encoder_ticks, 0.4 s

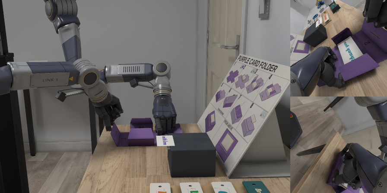R joints 27 50 -94 89 71 -53 -69, 391 62 37, 32 12 -94, -47 88 -4, 30, tips 16 16 107, 16 78 107, 7 44 74, -10 41 66, -21 39 59. L joints -22 32 49 69 13 -89 -82, 514 156 -2, -5 -2 -100, -51 86 1, 30, tips 16 -16 107, 16 -78 107, 6 -43 74, -10 -40 66, -21 -39 60. Torso joints 582. Base. Camera 936 -733 363, -46 86 -22, 89 46 -2
2359,2612,978,3057,2861,1449,1265,30,16,16,107,16,78,107,7,44,74,-10,41,66,-21,39,59,1798,2407,2610,2836,2198,1034,1121,30,16,-16,107,16,-78,107,6,-43,74,-10,-40,66,-21,-39,60,582,0,0,2048

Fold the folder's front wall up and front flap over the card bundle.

2397,2581,958,3068,2838,1495,1232,50,13,3,124,12,93,126,7,44,74,-10,41,66,-21,39,60,1809,2409,2613,2805,2199,1047,1104,33,13,-14,109,15,-80,108,6,-43,73,-10,-40,66,-21,-39,60,581,0,0,2048
